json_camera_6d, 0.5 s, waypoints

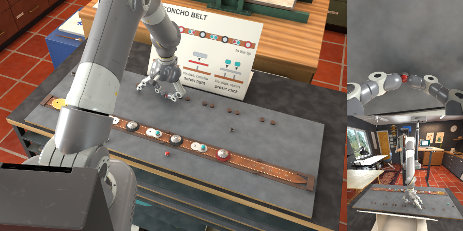R -27 -77 1354, 0 68 73, -83 -41 38, 8, tips 0 -18 158, 30 113 166, 0 13 160, -30 112 167. Base. Camera 958, 1 -69 -73
{"arm": {"position": [-0.027, -0.077, 1.354], "rotation": [-0.555, 0.606, -0.570, -0.832, -0.407, 0.378], "gripper": 0.008, "thumb": [0.000, -0.018, 0.158], "index": [0.030, 0.113, 0.166], "middle": [0.000, 0.013, 0.160], "ring": [-0.030, 0.112, 0.167]}, "base": [0.000, 0.000, 0.000]}

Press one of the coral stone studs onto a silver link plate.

{"arm": {"position": [-0.047, -0.093, 1.316], "rotation": [-0.696, 0.523, -0.491, -0.718, -0.509, 0.475], "gripper": 0.000, "thumb": [0.000, -0.012, 0.155], "index": [0.030, 0.099, 0.175], "middle": [0.000, 0.003, 0.155], "ring": [-0.030, 0.098, 0.175]}, "base": [0.000, 0.000, 0.000]}
